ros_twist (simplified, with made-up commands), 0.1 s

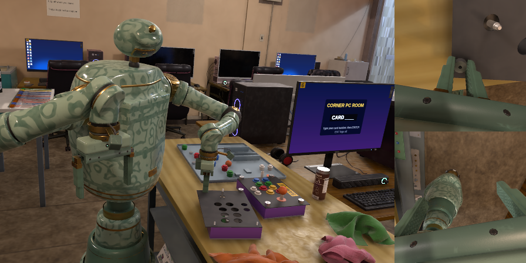R 274 -435 1111, 0 1 -100, -40 -92 -1, 110. L 329 94 906, 0 0 -100, 35 -94 0, 18. Base. Camera 743 -1028 1463, -37 89 -27, 91 40 7

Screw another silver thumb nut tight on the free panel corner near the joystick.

right_twist: {linear: {x: 0.000, y: 0.000, z: 0.000}, angular: {x: 0.00, y: 0.00, z: 0.00}}
right_gripper: {position: 0.110}
left_twist: {linear: {x: 0.000, y: 0.000, z: 0.000}, angular: {x: -0.01, y: 0.01, z: -2.05}}
left_gripper: {position: 0.000}
cmd_vel: {linear: {x: 0.000, y: 0.000}, angular: {z: 0.00}}
